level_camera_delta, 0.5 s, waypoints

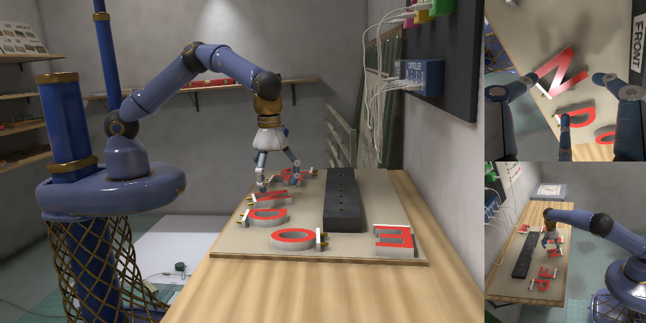R 54 301 968, -2 100 1, 49 1 -87, 94, tips 0 -55 147, 47 28 146, -47 27 147. Base. Camera 379, -2 24 97, 100 9 0

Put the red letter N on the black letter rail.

R507503501500503498501t500501500i500500500m499500500
